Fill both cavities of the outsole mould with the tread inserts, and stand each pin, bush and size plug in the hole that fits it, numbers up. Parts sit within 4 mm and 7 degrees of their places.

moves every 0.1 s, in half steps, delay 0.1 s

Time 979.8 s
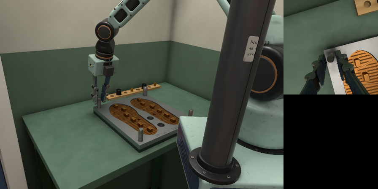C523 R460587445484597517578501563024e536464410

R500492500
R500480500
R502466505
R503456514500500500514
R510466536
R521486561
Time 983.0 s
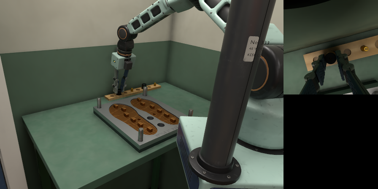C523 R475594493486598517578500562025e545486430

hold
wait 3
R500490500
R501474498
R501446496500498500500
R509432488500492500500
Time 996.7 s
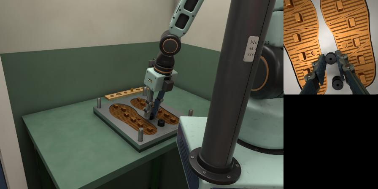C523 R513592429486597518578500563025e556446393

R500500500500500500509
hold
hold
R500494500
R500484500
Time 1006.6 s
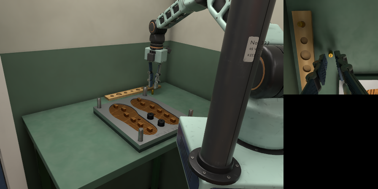C523 R518591507500600501580501440021e555487433

R498506499
R498514499
R498524499
R498526499
R500520500
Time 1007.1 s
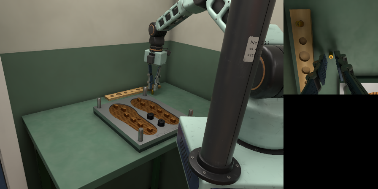C523 R518595506500600501580501441021e554489434

R500512500
hold
R500502500
R502500501500500500479
R502502501
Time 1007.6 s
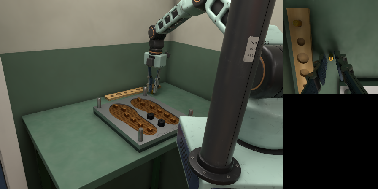C523 R517597507500600501580501441021e554490434

hold
hold
hold
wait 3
R499488497
R498470493
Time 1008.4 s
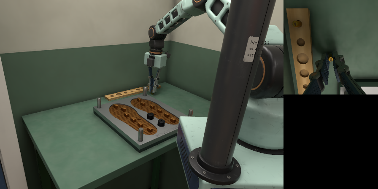C523 R518597507499600501580501441011e554490435

R499440474
R499422449
R498430416
R498456393e520410439
R498480378e519420437
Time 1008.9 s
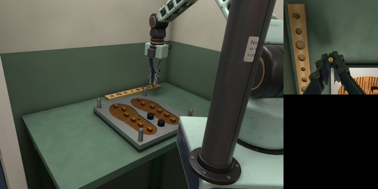C523 R517583496499600502580502441011e556474426

R499494374
R498500372
R498500372
R498504376
R499510385496500499500
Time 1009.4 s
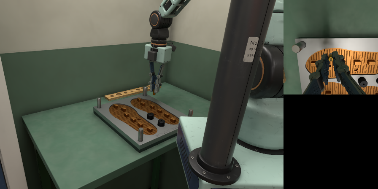C523 R517580462499600502580502441011e559454407

R498520406
R499526434
R500530466
R500530487
R499520497
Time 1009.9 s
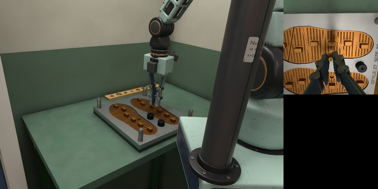C523 R517586440500600501580501441011e556449399

R498510499
R500504500
hold
hold
hold
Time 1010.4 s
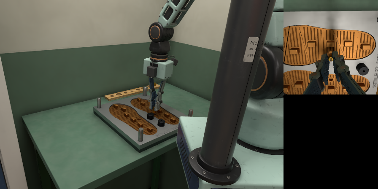C523 R517589440500600501580500441011e555450400

R499504502502500501500
R500508500
R500510500
R502510501
R500510500
R500512500
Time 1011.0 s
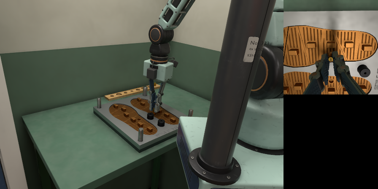C523 R517591440500600501580501441011e555451401

R500512500
hold
hold
hold
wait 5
R500500500500500500510
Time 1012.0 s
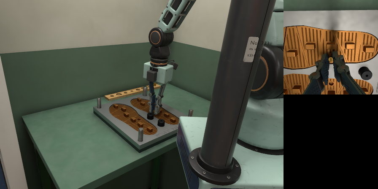C523 R517593440500600501580501441011e554452403

R500500500500500500509
hold
hold
R500496500
R500484500
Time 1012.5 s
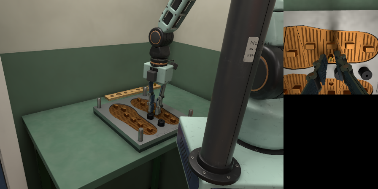C523 R517593440500600501580501441020e554452403

R499466502
R499446508
R503440527502502501509
R505462557501504503500
R506486589501508503500
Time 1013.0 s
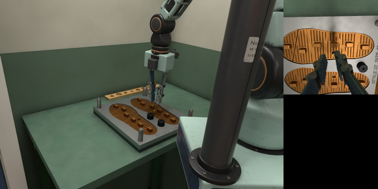C523 R517581444499600503580502440024e557448397

R506498617502510505500
R509500629504510506500
R510500636507512505500
R510502638507512505500e510556567
R508502637506512506500
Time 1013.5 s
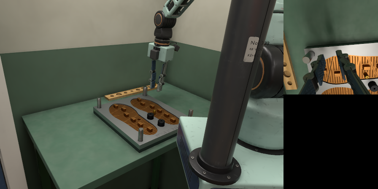C523 R519580477495600505574507433029e559457411

R510502638506512506500
R507500634507510505500
R505502632507510505500
R506508625509510505500
R506514617507510505500
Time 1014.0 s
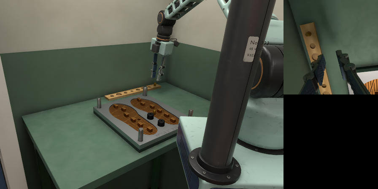C523 R521581513491599509566513426029e559478429

R503522591508508503500
R502530560506506502500
R499530532
R500528513
R499516502
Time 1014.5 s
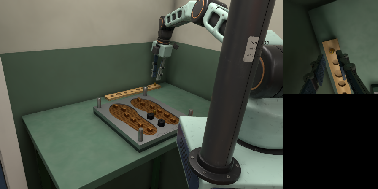C523 R522587530490599512561516423029e555502439

R500508500
hold
hold
hold
R499508502
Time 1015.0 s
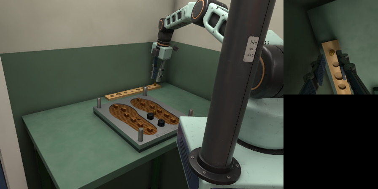C523 R522589530490599513562517423029e555502439

R499518502
R498526499
R498528499
R500522500
R500514500500500500471
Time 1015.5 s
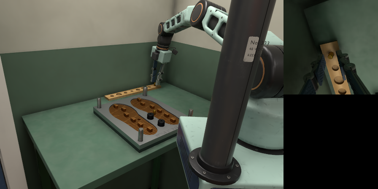C523 R522595531490599513562517423029e555505440

R500506500
R500504500
R500502500
hold
hold
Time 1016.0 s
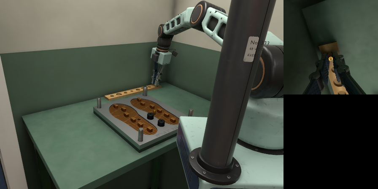C523 R522596531490599513562517423011e555506440

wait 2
R501488498
R500472489
R500446464
R500434430498500499500e527382461
R501448396496500499500e529372444
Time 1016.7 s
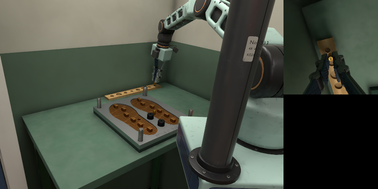C523 R522588525490599514561517423011e556497437

R501476375e521384437
R497492361494500498500e511398434
R492496346493500495500e503410429
R488500347491498495500e494424430
R482502349e487436431
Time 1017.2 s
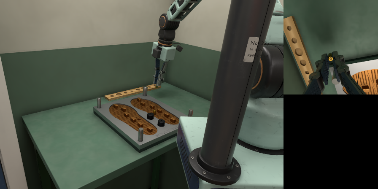C523 R522583489492599512562514423011e561465419

R477502358492500497500e483446436
R471502364493500495500e479456441
R463502374493500495500
R458502382492500497500
R453502389492500497500
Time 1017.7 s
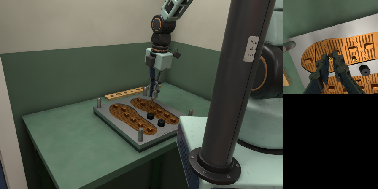C523 R514583453495600508562509422011e556450401

R450500397493500495500
R452502410
R461504431496500499500
R476512455
R487522478
